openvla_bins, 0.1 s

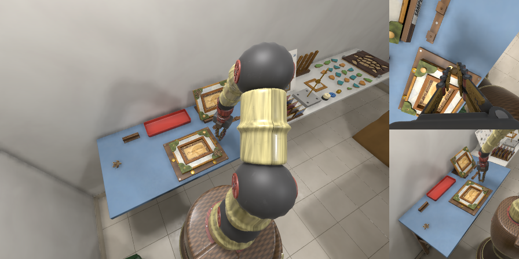R 145 35 978, 1 58 81, 83 45 -33, 16. Base. Camera 899, 0 -58 -81

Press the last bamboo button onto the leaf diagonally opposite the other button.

113 139 120 129 128 128 0 128 128 128
